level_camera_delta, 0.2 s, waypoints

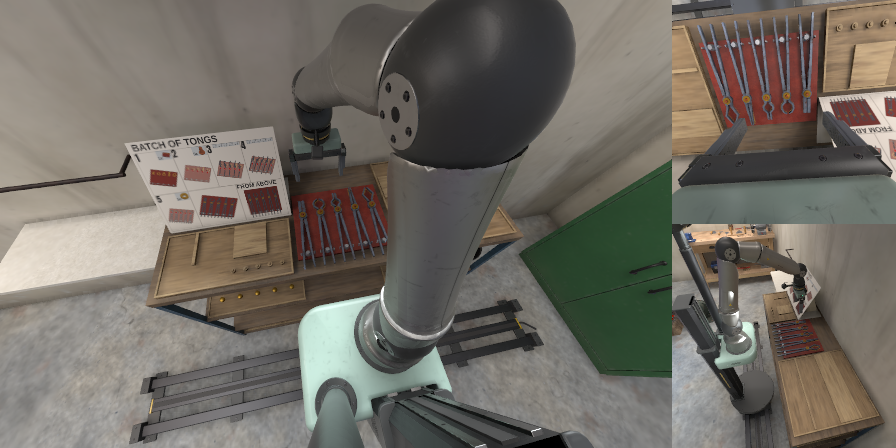R -46 452 449, 0 100 0, -98 0 -19, 110. Base. Camera 684, 0 85 53, 100 0 0

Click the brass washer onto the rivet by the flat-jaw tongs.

R506490500499500499500
